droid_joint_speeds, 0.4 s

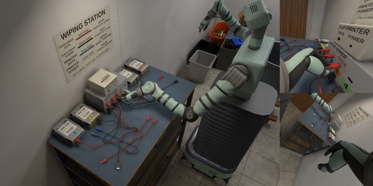R joints 32 59 10 117 130 -121 14, 420 -305 232, 16 -7 -98, 42 91 0, 19, tips 12 17 104, 12 61 105, 6 36 62. L joints 26 36 -2 85 5 -72 147, 619 487 86, 87 1 -50, 1 -100 0, 2, tips 12 -28 105, 13 -50 105, 6 -37 62. Torso joints 289. Base. Camera -20 1256 1132, 38 -59 -71, -84 -54 0

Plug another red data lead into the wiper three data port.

[0.02, -0.01, -0.02, -0.02, -0.01, 0.00, -0.01, 0.77, 0.000, 0.000, 0.000, 0.000, 0.000, 0.000, 0.000, 0.000, 0.000, 0.15, -0.08, -0.01, -0.17, -0.11, -0.07, 0.07, 1.00, 0.003, -0.041, -0.015, 0.006, 0.039, -0.015, 0.000, 0.000, -0.010, 0.000, 0.000, 0.000, 0.000]
